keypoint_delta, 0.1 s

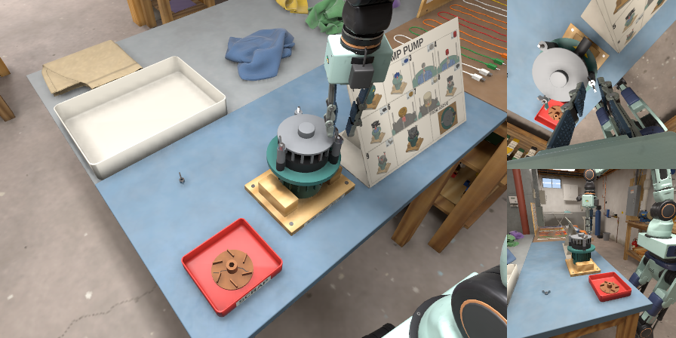R 163 482 519, 0 100 1, 100 0 2, 28. Base. Camera 724, -2 76 65, 100 3 0

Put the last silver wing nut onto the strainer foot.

R488471501495500501507500501
